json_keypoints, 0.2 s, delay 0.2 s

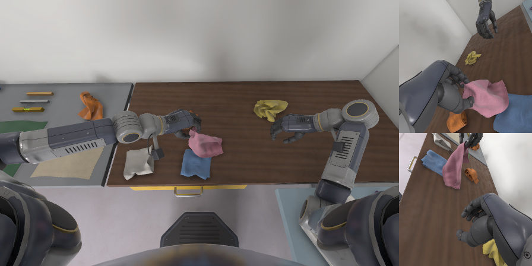R 424 -315 923, 4 9 -100, 39 92 10, 28, tips 15 25 124, 21 69 125, 4 68 125, -13 69 122, -27 71 110. L 429 26 960, 19 -33 -92, -46 81 -38, 28, tips 15 -26 124, 20 -69 126, 4 -69 125, -12 -69 122, -28 -71 109. Base. Head 0 57. Camera 103 0 1470, 54 0 -84, 0 -100 0
{"right": {"points": [419.2, -325.8, 1042.2, 415.0, -337.6, 920.4, 433.7, -293.2, 925.1], "thumb": [14.9, 25.1, 124.1], "index": [20.7, 68.7, 125.4], "middle": [4.2, 68.3, 125.3], "ring": [-12.5, 68.6, 121.7], "little": [-27.5, 71.0, 109.5]}, "left": {"points": [406.7, 65.4, 1071.2, 418.3, 45.0, 951.1, 440.1, 6.4, 969.3], "thumb": [14.7, -25.6, 124.2], "index": [20.4, -68.6, 126.3], "middle": [4.3, -68.6, 125.3], "ring": [-12.4, -68.6, 121.8], "little": [-27.8, -70.7, 109.2]}, "base": [0.0, 0.0, 0.000], "head": [-0.001, 1.001]}

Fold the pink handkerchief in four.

{"right": {"points": [415.0, -327.0, 1042.1, 410.7, -338.0, 920.2, 427.5, -293.0, 925.1], "thumb": [15.0, 24.8, 124.0], "index": [20.5, 68.7, 124.9], "middle": [4.3, 68.9, 125.2], "ring": [-12.5, 68.7, 121.7], "little": [-27.8, 70.7, 109.5]}, "left": {"points": [403.9, 76.6, 1073.0, 415.5, 54.8, 953.2, 435.7, 16.0, 971.6], "thumb": [14.8, -25.5, 124.2], "index": [20.2, -68.1, 125.8], "middle": [3.9, -68.6, 125.4], "ring": [-12.4, -68.7, 121.8], "little": [-27.8, -70.8, 109.2]}, "base": [0.1, 0.1, 0.000]}
